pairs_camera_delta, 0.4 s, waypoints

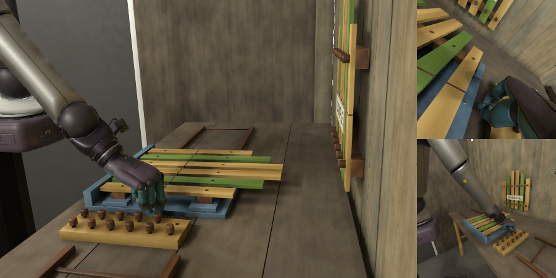R -115 151 790, 16 95 27, 93 -5 -37, 0, tips 15 42 124, 24 51 126, 6 50 125, -10 41 61, -21 40 55. Base. Camera 362, -5 -96 -26

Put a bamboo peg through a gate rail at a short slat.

position x=+13 y=+1 z=-3 thumb thumb_x=+0 thumb_y=+4 thumb_z=-1 index index_x=+0 index_y=-2 index_z=-1 middle middle_x=+0 middle_y=-2 middle_z=-1 ring ring_x=+0 ring_y=+0 ring_z=+0 little little_x=+0 little_y=+0 little_z=+0 | base forward=+0 left=+0 turn_left=+0.0
